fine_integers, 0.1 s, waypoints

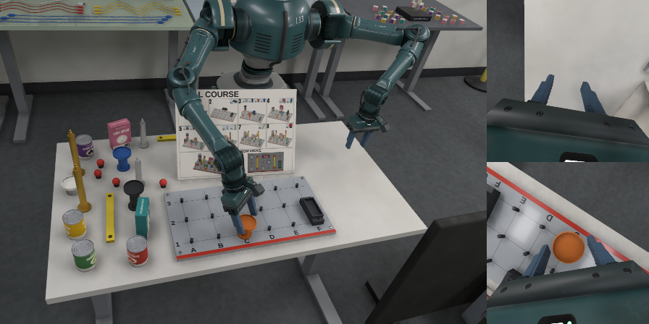R 656 -246 73, 29 29 -91, 71 -70 0, 72. L 403 254 100, -1 0 -100, 1 -100 0, 52. Base. Camera 1332 -577 934, -70 30 -65, 29 95 12
65555,-24598,7271,-27010,-11248,-5718,7171,40254,25425,9984,-31396,-199,107,5235,0,0,0

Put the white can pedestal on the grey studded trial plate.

65521,-24577,9199,-26991,-11297,-5712,7340,40233,25382,10023,-31351,-210,-35,5235,-31,8,4
